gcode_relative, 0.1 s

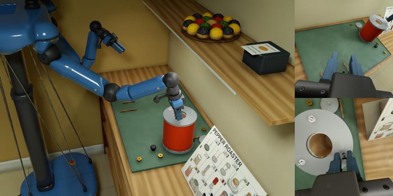R 658 -545 255, 23 -2 -97, -3 -100 1, 16. L 502 53 374, 61 -58 -54, -62 -78 13, 28. Base. Camera 157 -1654 1156, 24 80 -55, 96 -28 1

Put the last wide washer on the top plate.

T1 G91 G1 X1.1 Y0.3 Z0.0 A-0.1 B0.2 C-0.1 S9.7
